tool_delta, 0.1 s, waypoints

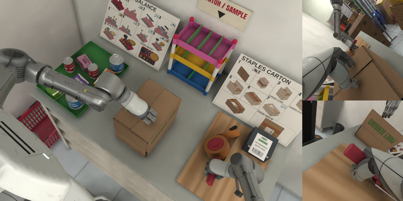R 341 1183 309, 0 100 -1, -87 0 50, 0, tips 23 64 115, 21 42 78, 5 37 76, -11 35 75. L 27 992 503, 25 95 21, -82 9 57, 49, tips 13 -18 134, 25 -83 135, 7 -84 135, -11 -84 131. Base. Camera 2024, 6 86 51, 100 -6 0

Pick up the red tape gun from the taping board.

R500500499500498500500t503511491i501505485m502509487r501508482 L501503505501501500505t499503500i501498500m500500500r500500500 B500500500
